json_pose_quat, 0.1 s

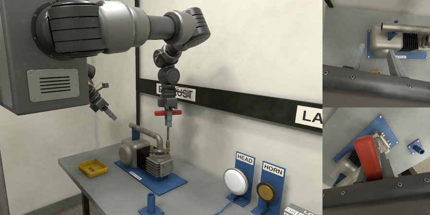R 553 -85 270, -2 -3 -100, -53 -85 3, 20. L 465 211 263, 61 -19 -77, -29 -96 0, 50. Camera -176 -733 561, 71 67 -22, 69 -72 1
{"right": {"position": [0.553, -0.085, 0.270], "rotation": [0.016, 0.961, -0.276, -0.005], "gripper": 0.020}, "left": {"position": [0.465, 0.211, 0.263], "rotation": [0.051, 0.930, -0.138, 0.337], "gripper": 0.050}}

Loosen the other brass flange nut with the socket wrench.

{"right": {"position": [0.550, -0.088, 0.271], "rotation": [0.012, 0.976, -0.217, -0.004], "gripper": 0.000}, "left": {"position": [0.464, 0.212, 0.263]}}
